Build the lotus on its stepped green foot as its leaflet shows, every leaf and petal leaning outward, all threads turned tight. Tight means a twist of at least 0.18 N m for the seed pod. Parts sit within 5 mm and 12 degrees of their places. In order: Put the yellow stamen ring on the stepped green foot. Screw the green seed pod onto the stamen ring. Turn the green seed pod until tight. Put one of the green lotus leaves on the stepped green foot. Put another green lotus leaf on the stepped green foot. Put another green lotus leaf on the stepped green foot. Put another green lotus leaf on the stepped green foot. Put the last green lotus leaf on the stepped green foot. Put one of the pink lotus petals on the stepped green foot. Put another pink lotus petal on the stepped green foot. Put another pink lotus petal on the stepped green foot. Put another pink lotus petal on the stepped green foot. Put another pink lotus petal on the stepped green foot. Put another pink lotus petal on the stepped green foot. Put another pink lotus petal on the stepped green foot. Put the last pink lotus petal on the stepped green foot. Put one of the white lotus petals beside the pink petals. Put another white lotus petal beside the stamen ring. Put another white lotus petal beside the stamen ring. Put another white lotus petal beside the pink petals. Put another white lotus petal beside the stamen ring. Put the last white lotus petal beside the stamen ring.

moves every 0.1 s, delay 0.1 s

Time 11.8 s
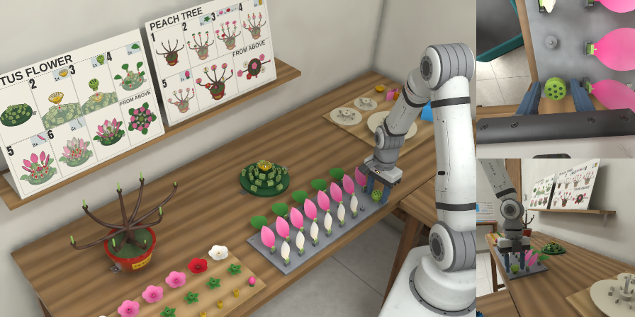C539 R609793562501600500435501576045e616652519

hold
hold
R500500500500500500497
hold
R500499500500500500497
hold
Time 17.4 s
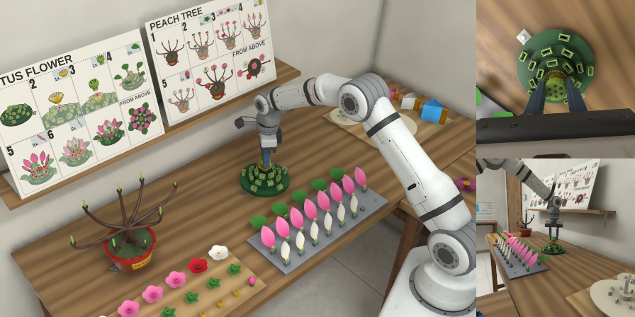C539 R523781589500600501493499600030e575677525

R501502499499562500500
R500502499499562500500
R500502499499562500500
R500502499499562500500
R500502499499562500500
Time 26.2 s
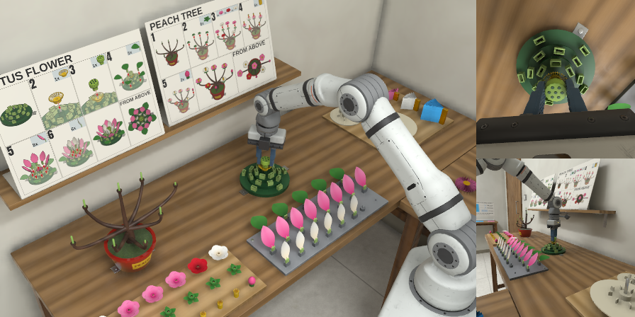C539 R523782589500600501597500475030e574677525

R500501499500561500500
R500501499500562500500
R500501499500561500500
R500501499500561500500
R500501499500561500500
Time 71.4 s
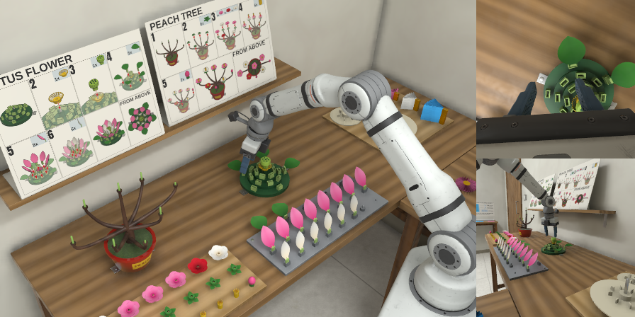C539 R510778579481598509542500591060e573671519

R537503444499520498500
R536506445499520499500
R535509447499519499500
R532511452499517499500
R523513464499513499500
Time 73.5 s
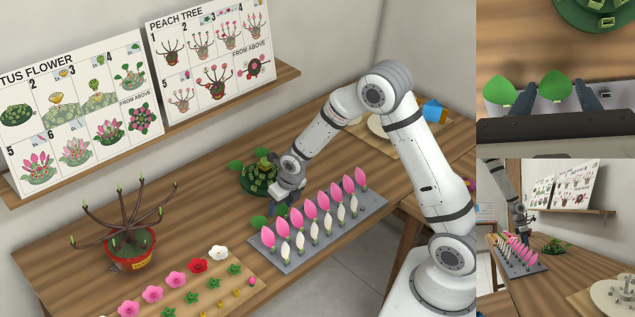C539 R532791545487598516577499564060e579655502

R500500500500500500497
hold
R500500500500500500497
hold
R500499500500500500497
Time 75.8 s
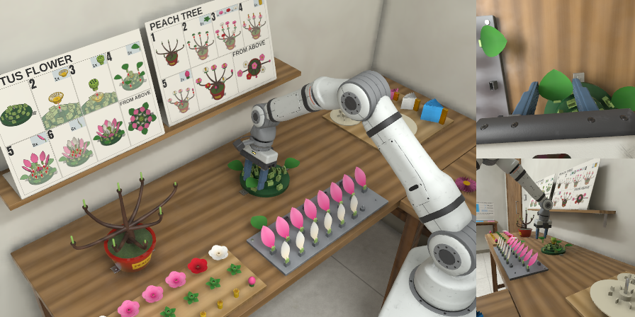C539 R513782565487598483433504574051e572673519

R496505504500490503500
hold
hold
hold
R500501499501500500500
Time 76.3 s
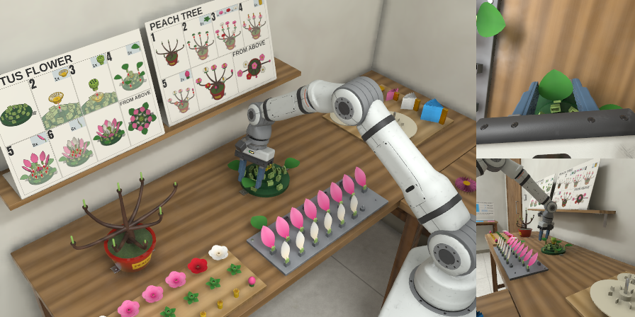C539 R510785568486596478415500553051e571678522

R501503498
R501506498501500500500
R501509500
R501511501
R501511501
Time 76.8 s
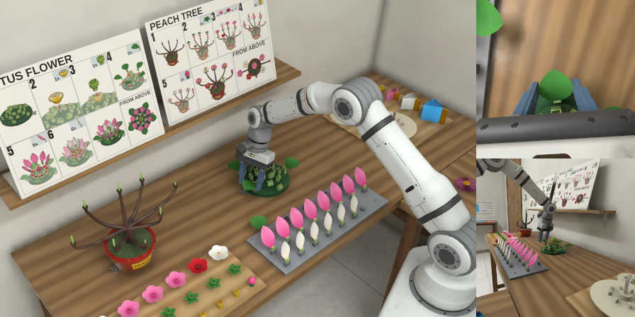C539 R510787568486597479415499553051e570678522

R500507500
R500503500
hold
hold
R500500500500500500509
hold
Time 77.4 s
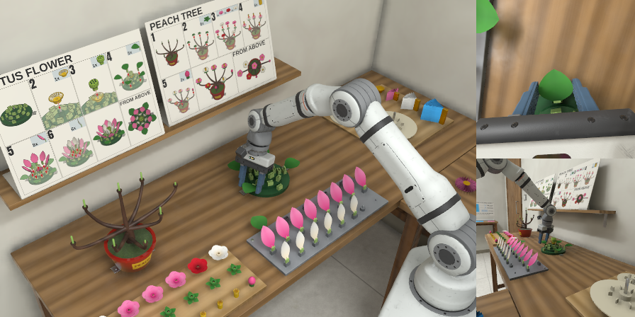C539 R510790568486597479415500553051e570680523

hold
R500500500
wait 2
R501490501
R502481500500502499500
R503479493501511498500
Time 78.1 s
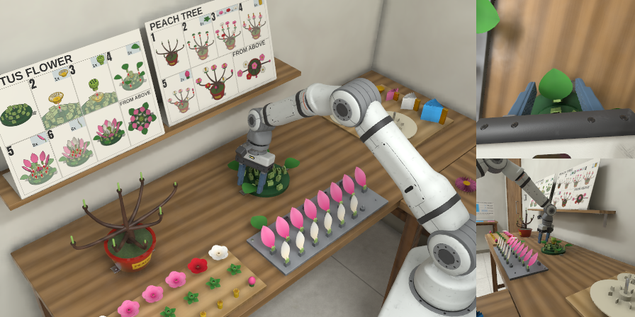C539 R510790568486597479415500553060e570679523

R504485483502522495500
R504490472503535493500
R505492465503544493500
R507495461503549494500
R507497461503551496500
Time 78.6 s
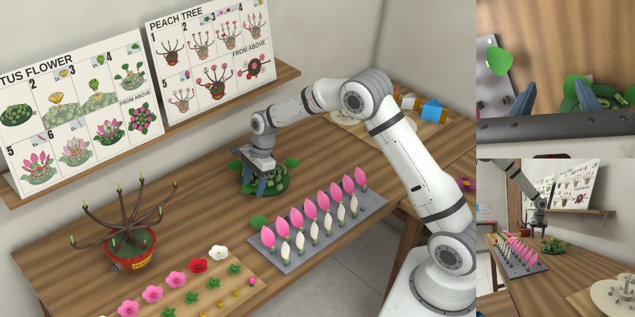C539 R512782558487598488446503584060e573667513

R507498461503551497500
R506499461503551499500
R506500462503549501500
R506502465503546502500
R505505473503537503500
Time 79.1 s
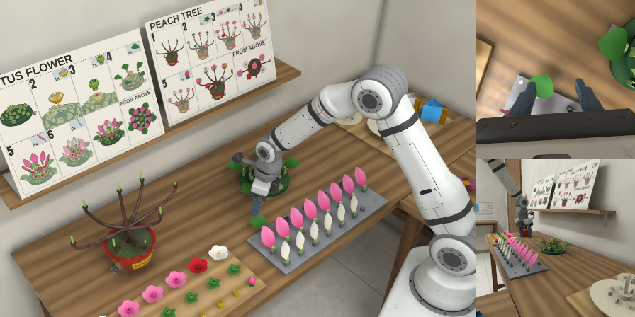C539 R516781537487599508536497593060e575655498

R503509481502526502500
R501508490501515502500
hold
hold
hold
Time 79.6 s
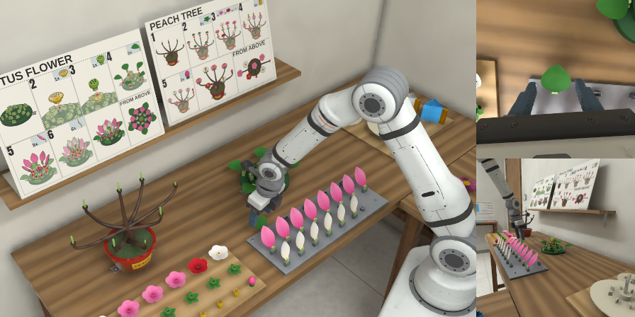C539 R517784530488598515564497577060e574653492

hold
R499507501
R499513502
R498517502
R498515502
R499509501
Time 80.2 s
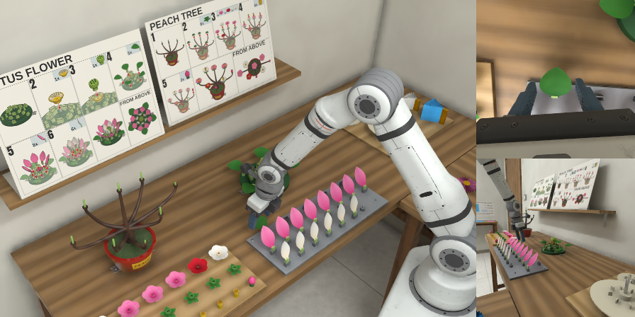C539 R516787531488598514564497577060e572656493

hold
hold
hold
hold
R500500500501501500497
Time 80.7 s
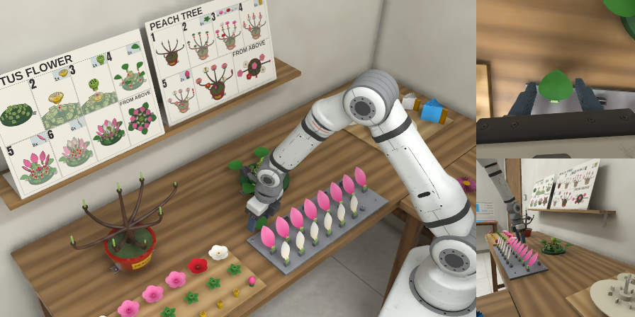C539 R516791531488598514564497577060e570657494

hold
R500500500500500500500
R500500500500499500497
hold
R500499500500500500497
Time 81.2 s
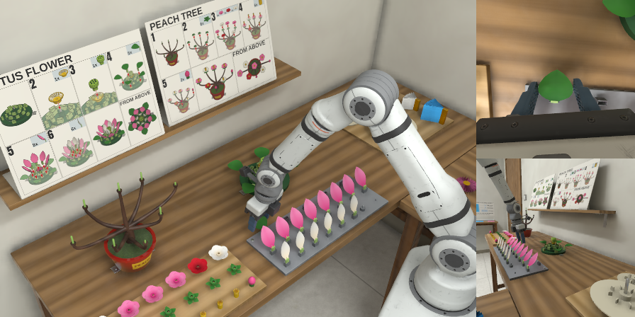C539 R516791531488598515564496577054e570657494

hold
R500500500500500500497
hold
hold
R501498500500501500500
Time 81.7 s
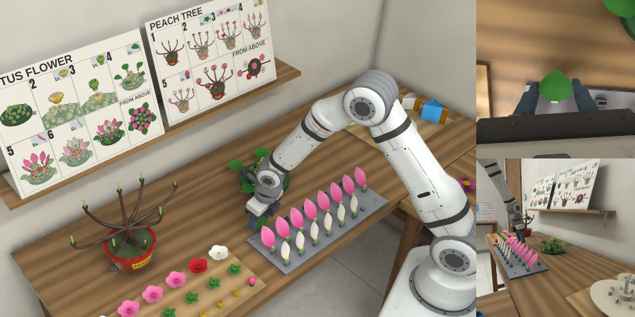C539 R516791531488598515564496577051e570657494

R501490501499502501500
R502483503498506501500
R505483510495521501500
R509488516492538501500
R512493521490549501500
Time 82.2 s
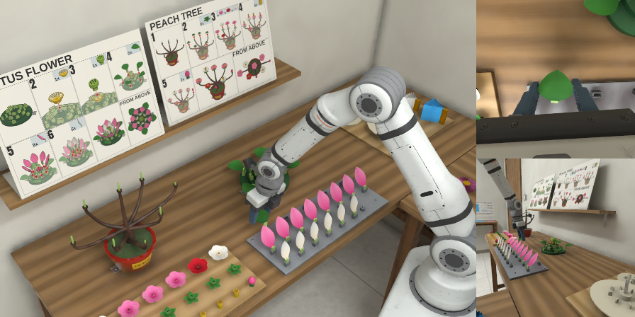C539 R517785534489599513577500563050e573655494

R514495522490552500500
R514496523491552499500
R514497523491553498500
R514497522492553497500
R514498522494553495500
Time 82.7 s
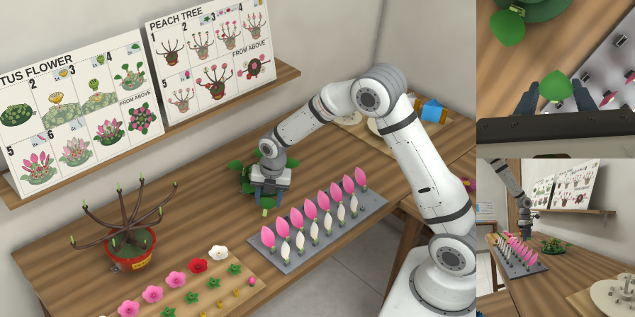C539 R524783545497600503597503478050e576657501

R513498522495553494500
R514498522496553493500
R514498523497553493500
R514498522498553491500
R514500522498553490500
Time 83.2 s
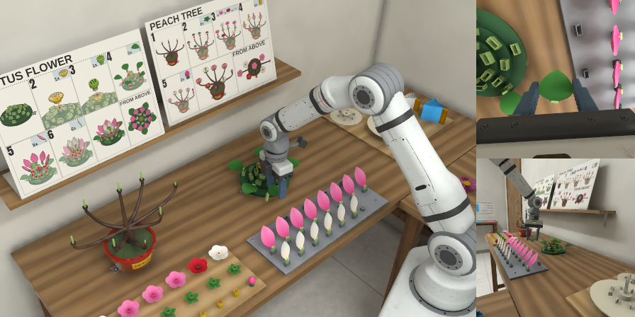C539 R531782556506600493542491410050e577661509

R514500523499553489500
R514501523501552488500
R513501521502550487500
R511505517502542489500
R508508513501531492500
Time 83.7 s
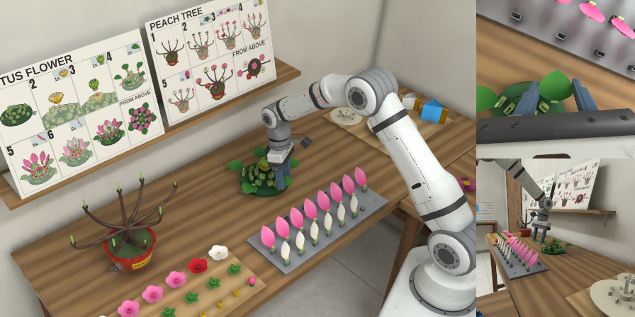C539 R538782567516597483454492412050e577668519

R504507507501517495500
hold
R500500500
hold
R500500500500500500500
R501501500501500501500
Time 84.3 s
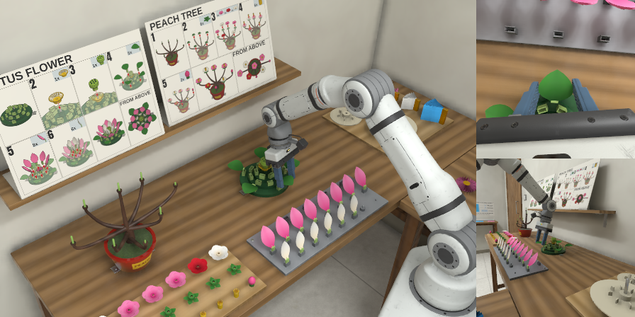C539 R539785570517597481436496423050e576672522

R502503500503500503500
R502505501503500503500
R501508500
R499510501
R499512501
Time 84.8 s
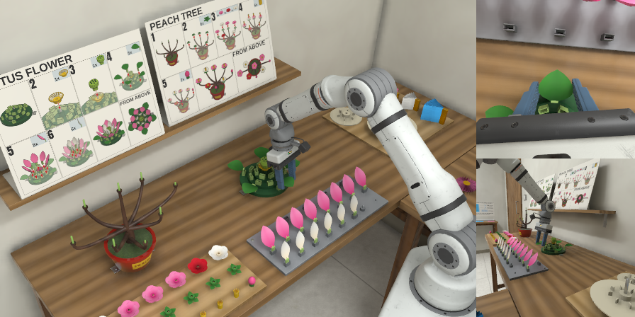C539 R540787570514598484436497423050e577672522

R500509501
R500506500
hold
hold
R500501500500500500510
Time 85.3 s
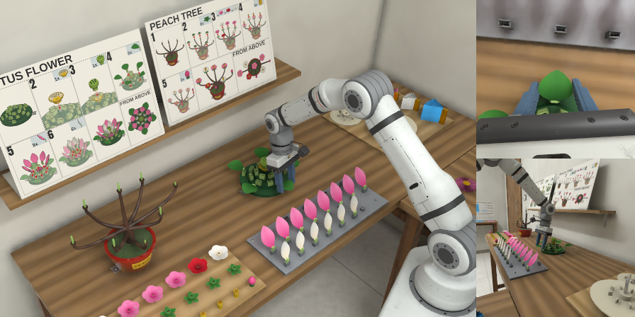C539 R539790570514598484436496423050e576674523

hold
hold
hold
R500499500
hold
hold
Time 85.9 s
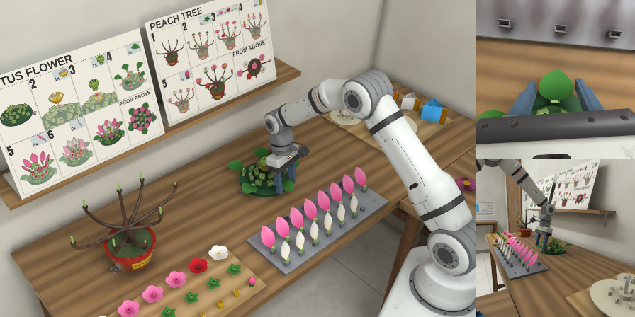C539 R539791570514598483436496423060e576674523

R499489501
R499480500500498501500
R497474493500488503500
R495477482499475506500
R491481472499461509500
R490485467499453510500
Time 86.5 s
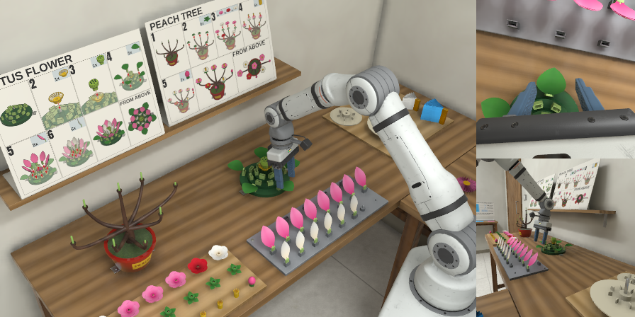C539 R538782567513598485449494414060e578668519

R490489464499448510500
R490491464500447509500
R490492464501447508500
R490492464501447508500
R490494464502447507500
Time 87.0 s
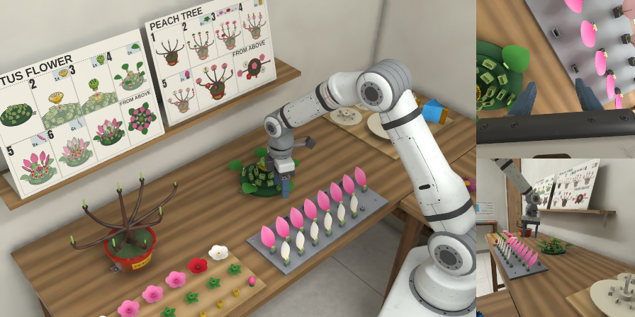C539 R533776550507600494534492406060e580656505

R490495464503447506500
R489495464504447505500
R489495464504446504500
R490496464505446503500
R490497464506447502500
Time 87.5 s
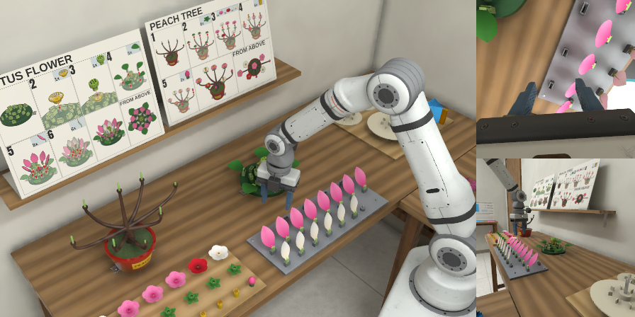C539 R528774534500600501592501462060e582649492

R490498464507447501500
R490500465507449500500
R492504472506459500500
R494507481504472500500
R497506491502486500500
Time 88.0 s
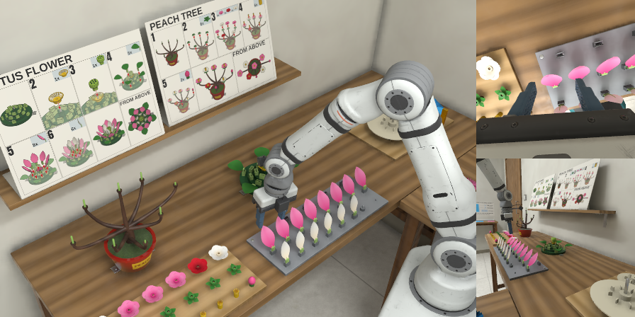C539 R523773515493599510584501554060e583645482

hold
R501500500500499500500
hold
R500500500
R499503500500501500487
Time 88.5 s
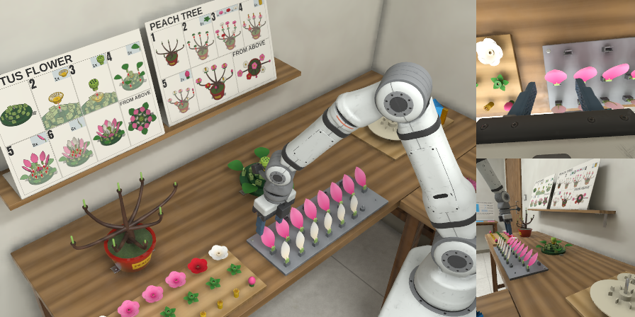C539 R522775513491599510576500565060e582645481

R499509501
R499514502
R499515502
R499515502
R499515502
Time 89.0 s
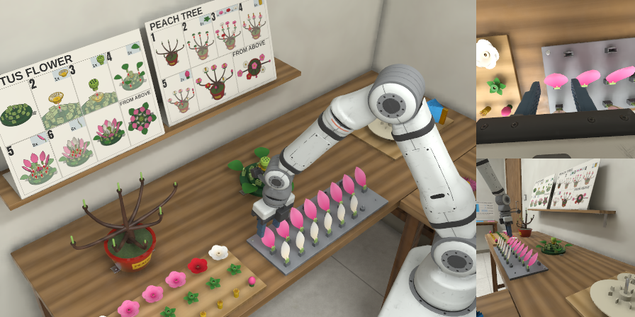C539 R522779513491599510577500564048e579648482

R499515502
R499515502
R499512501
hold
R500501500
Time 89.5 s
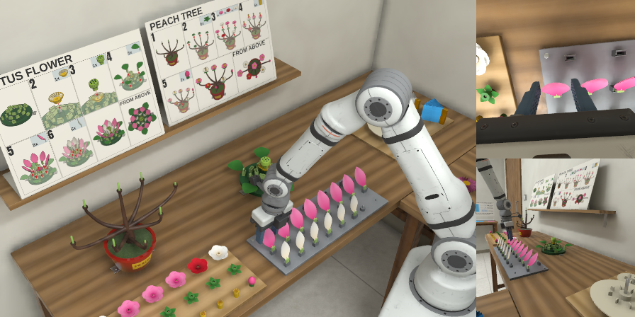C539 R521786514491599510577500564047e574651485

hold
hold
R500499500500500500497
hold
hold
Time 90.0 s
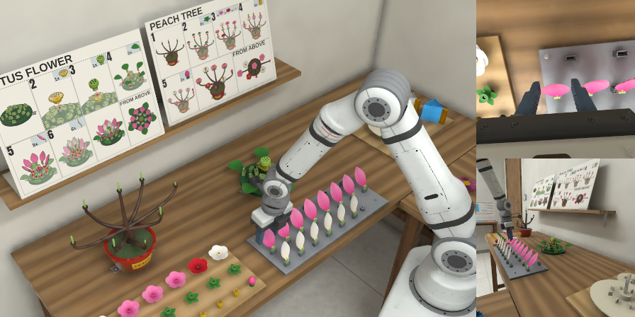C539 R521787514491599510577500564047e574652485

R500500500500500500497
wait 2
R500499500
R500490500
R500479502500499500500
R500465506500493499500
R501458511500485497500
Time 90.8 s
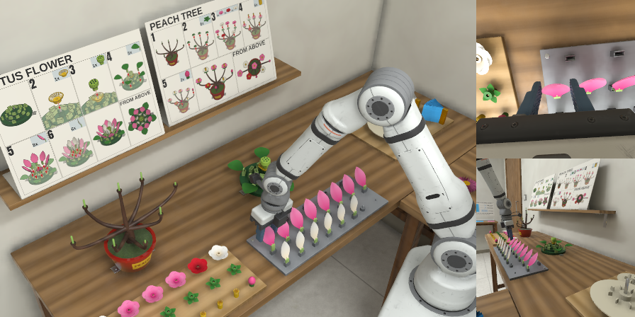C539 R521783514491599510576500565043e576650484

R503459521499470496500
R505466530499457494500
R505478537498449494500
R505488537498448495500
R505496537497447496500
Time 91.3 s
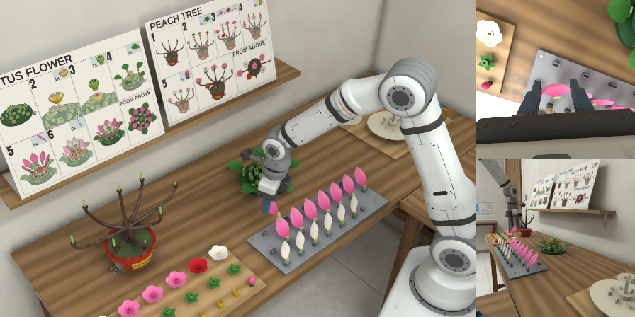C539 R522766526495600505531497595043e585645486

R506500537497447497500
R505504537496447498500
R506506537496448499500
R505509537495447500500
R505510537495447501500
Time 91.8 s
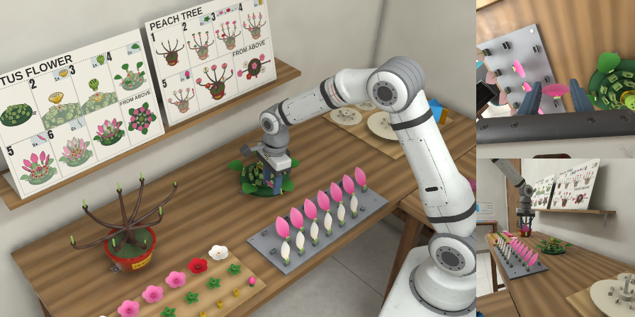C539 R525766544499600495445504584043e582651498

R505513537494448502500
R506514537494448503500
R506517536494449504500
R505518534494452505500
R504518527494462504500
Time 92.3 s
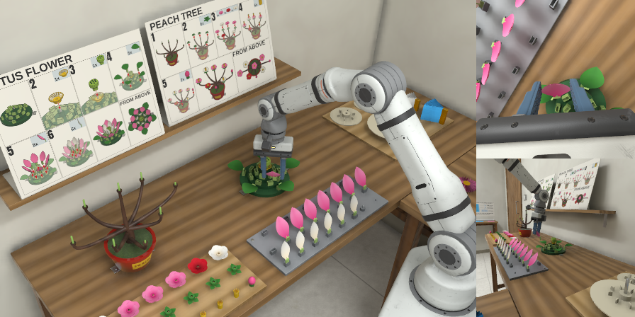C539 R528772561504599487402506518043e578663513

R503516518496475503500
R501510508499487502500
hold
R500500500
hold
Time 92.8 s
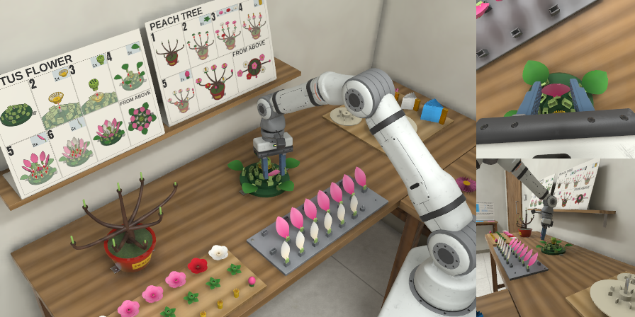C539 R529779571507598482405501469043e576671521

hold
R500500499
R500501498500501501500
R500505499
R501508500
R500511501
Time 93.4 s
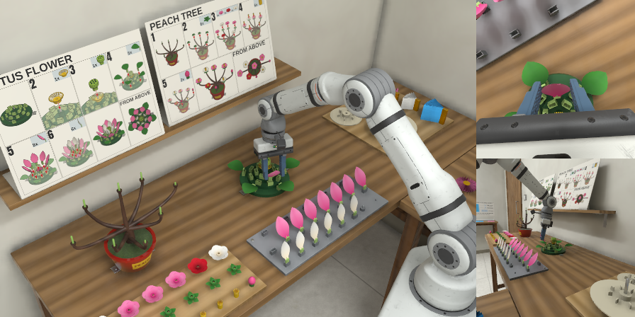C539 R529780570506598482405500470043e576671521

R500511501
R500508501
hold
hold
R500501500500500500504
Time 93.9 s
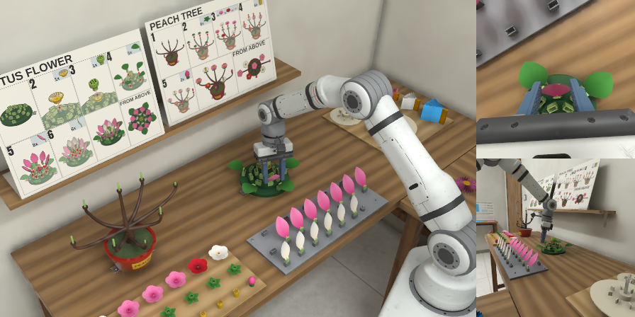C539 R529784571506598482405500470043e575673522

hold
hold
hold
R500499500
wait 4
R500489501
R500480500500502500500
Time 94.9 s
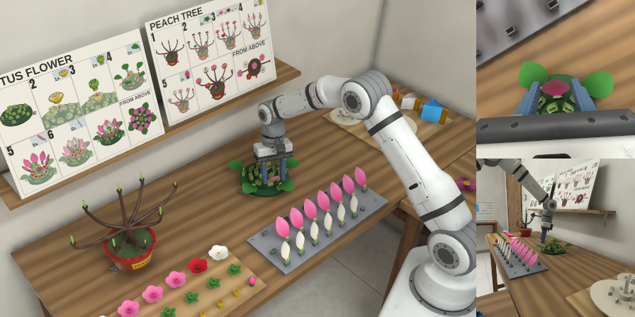C539 R529784571506598482405500470047e575673522

R500478491503516498500
R502485480505532496500
R502490471506545495500
R503493467506552496500
R503496466506555496500
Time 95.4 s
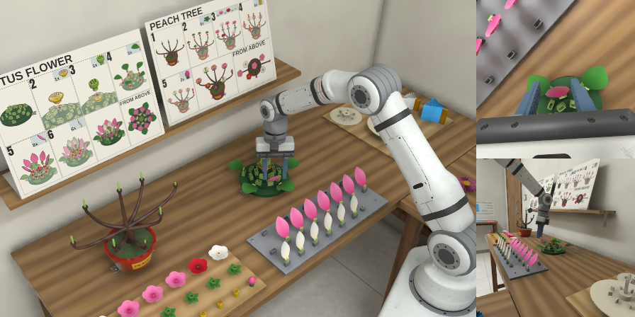C539 R529776565504599486400505507047e578664515

R503496465506556497500
R503497465506556498500
R503498465505556499500
R503499466504556501500
R502500466504556502500
